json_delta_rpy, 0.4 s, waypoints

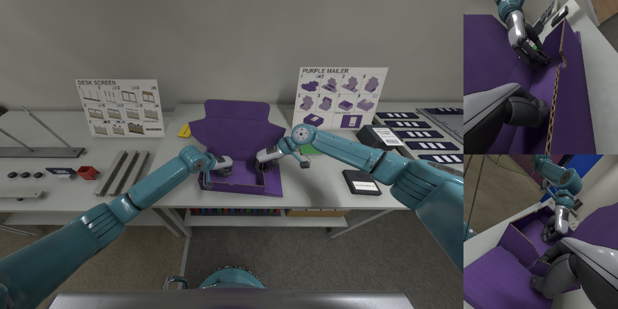R 513 -128 29, 0 1 -100, 10 100 1, 9, tips 17 35 121, 21 59 126, 4 59 125. L 517 33 -6, 10 3 -99, -60 80 -4, 0, tips 34 -65 101, 21 -42 64, 5 -40 64. Base. Head 0 50. Camera 149 0 560, 64 0 -76, 0 -100 0

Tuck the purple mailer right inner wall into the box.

{"right": {"position": {"x": 0.4, "y": -5.6, "z": -7.9}, "rotation": {"roll": -0.4, "pitch": 0.2, "yaw": 0.1}, "grip": 0.13, "thumb": {"thumb_x": -1.2, "thumb_y": -4.5, "thumb_z": 1.4}, "index": {"index_x": -0.9, "index_y": -6.8, "index_z": -2.0}, "middle": {"middle_x": 0.2, "middle_y": -2.7, "middle_z": -0.5}}, "left": {"position": {"x": -3.7, "y": 6.0, "z": -17.9}, "rotation": {"roll": 2.0, "pitch": 1.1, "yaw": -0.4}, "thumb": {"thumb_x": 1.2, "thumb_y": 20.7, "thumb_z": 14.0}, "index": {"index_x": 0.1, "index_y": 0.2, "index_z": -0.1}, "middle": {"middle_x": 0.0, "middle_y": 0.0, "middle_z": -0.1}}, "base": {"forward": 0.6, "left": 0.5, "turn_left": 0.0}, "head": {"pan": 0.2, "tilt": 0.0}}
